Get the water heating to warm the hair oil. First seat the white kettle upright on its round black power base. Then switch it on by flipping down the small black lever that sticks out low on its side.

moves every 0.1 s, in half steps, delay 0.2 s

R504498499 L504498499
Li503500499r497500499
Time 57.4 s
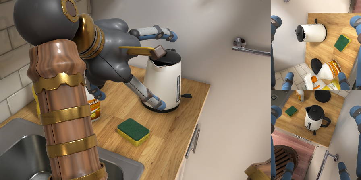C533 R590533445437576514558534574196t500390679i609500679m500609679r391500679e576500353 L501567381543561567552544427196t500610679i610500679m500390679r390500679e505602275

Li513500495r487500495
Li523500489r477500489
Li529500483r471500483
Li523500484r477500484
Li515500489r485500489
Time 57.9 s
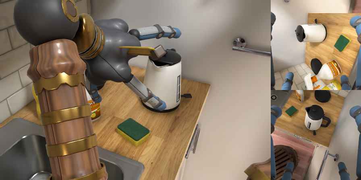C533 R590533445437576514558534574196t500390679i609500679m500609679r391500679e576500353 L501567381543561567552544427196t500610679i631500669m500390679r369500669e505602275

Li508500494r492500494
hold
Lt500499500m500501500
R497492503 L505502506499498498500t500494500m500506500
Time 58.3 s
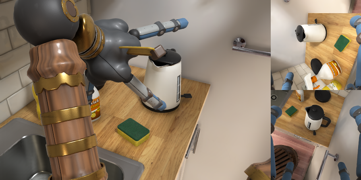C533 R590533445437576514558534574196t500390679i609500679m500609679r391500679e576500353 L501567381543561567552544427196t500610679i646500658m500390679r354500658e505602275

R488478508500504503500 L511510519496494495500t500489500m500512500
R475460514498508504500e502500493 L519520537491490489500t500488500m500512500
R462442520498510507500e500502497 L526530554487486485500t500491500m500511500
R450430525498512507500e500502500 L531538566484482482500t500494500m500504500
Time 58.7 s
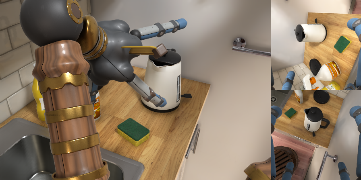C533 R587528447436575516559536572196t500390679i609500679m500609679r391500679e576500353 L503570386543562566557538428179t500599679i644500659m500401679r355500659e504604278

R446422529498512510500e497502503 L533542572481478482500t500495500m500504500
R444420527498514510500e499498508 L536544575481478482500t500498500m500501500
R447422528498514510500e499496508 L536542575483478480500t500498501i499500500m500514501r501500500
R452430524499510511500e501492507 L535542573483476480500t500502500i502500498m500502500r498500498
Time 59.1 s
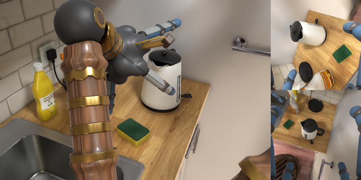C533 R574511454434573520565540565196t500390679i609500679m500609679r391500679e576499354 L509580402542565564572519433166t500592679i644500659m500407679r356500659e504606286

R460442519499508508500e498500513 L535542573483474480500t500499500i502500498m500502500r498500498
R472456514501508507500e498504513 L536538569486474483500t500487500i502500498m500516500r498500498
R482470510e500498503 L535536565487472485500t500498499i504500496m500498499r496500497
R493482504501502504500 L534532558488468486500t500496500i503500497m500505500r497500497
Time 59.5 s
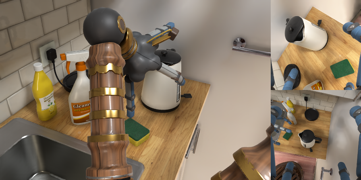C533 R564499459433570524567544559196t500390679i609500679m500609679r391500679e576498357 L516589418540567562585498447157t500590680i642500661m500414680r358500661e504609297

R500492500 L535528552491466489500t500506499i503500497m500490499r495500496
L534524545492466494500
L530520540493466495500r499500499
L529514533496464498500i503500497
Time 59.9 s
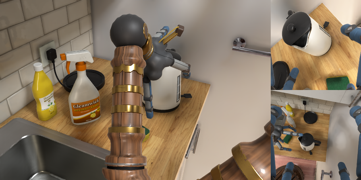C533 R562496460432569525567545559196t500390679i609500679m500609679r391500679e576497357 L523596431531569565594486470157t500589679i640500663m500413679r354500657e508614305

L528510526498464501500i503500497r499500499e525520526
L527506519498464504500i503500497r497500497e520516525
L525502513500464506500i504500497e521514527
L523500512498466507500
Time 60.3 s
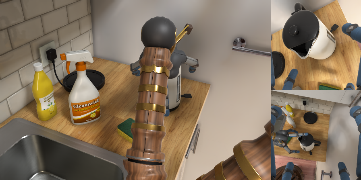C533 R562497460432568525567545559196t500390679i609500679m500609679r391500679e576497357 L528600437512571569599485497160t500590679i638500665m500411679r356500660e513618311

L525500510498466507500
L525500510499464508500i505500496
L525502510499464508500i505500496
L522500510499466508500i504500496e508500552
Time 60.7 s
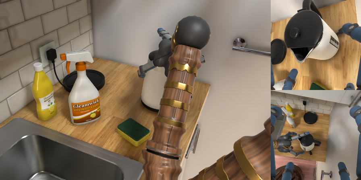C533 R562497460432568525567545559196t500390679i609500679m500609679r391500679e576497357 L532600440490572568596490525160t500590679i642500661m500410679r356500660e517621320

L522500510499466508500e505496557
L523500512499466508500i503500497e505494564
L523500512499466508500i503500497e507490569
L520494514501472507500i503500497e534506560
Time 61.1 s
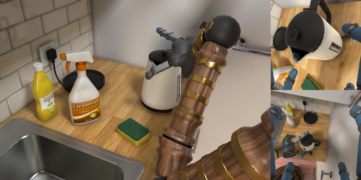C533 R562497460432568525567545559196t500390679i609500679m500609679r391500679e576497357 L535601442468571562587495550161t500590679i642500661m500410679r356500660e519621333

L516490512502482506500i503500497e576530542
L512498505500488503500i503500497e601544521
L510502499500488503500i503500497e603542514
L510500502501488504500e594532514
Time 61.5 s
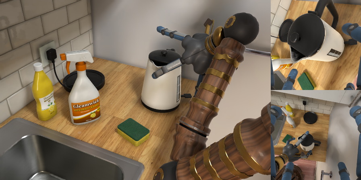C533 R562497460432568525567545559196t500390679i609500679m500609679r391500679e576497357 L538600444456570556578498563161t500590679i641500662m500410679r356500660e533626343

L508500503501488504500i503500497e587524512
L508504501498488504500i503500497e579518508
L508504501498488504500i503500497e565512510
L510502502500488506500i503500497e553508512
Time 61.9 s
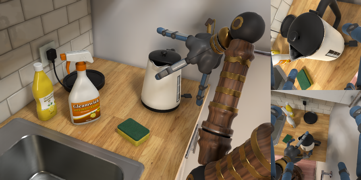C533 R562497460432568525567545559196t500390679i609500679m500609679r391500679e576497357 L539600444450570551571499570161t500590679i639500663m500410679r356500660e552631346

L510500505500486506500e547506515
L510500505501486504500e543502516
L511500504501486504500e542500514
L511498504501486504500e543500516
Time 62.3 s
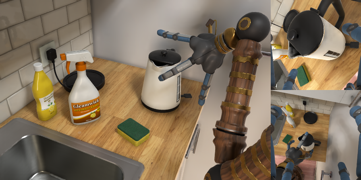C533 R562497460432568525567545559196t500390679i609500679m500609679r391500679e576497357 L540601445444569545564501577161t500590679i637500665m500410679r356500660e563633350

L512498505500486503500e541498517
L512500505498484504500e539496517
L512500505500484506500e537494515
L512500505500484506500e540494516
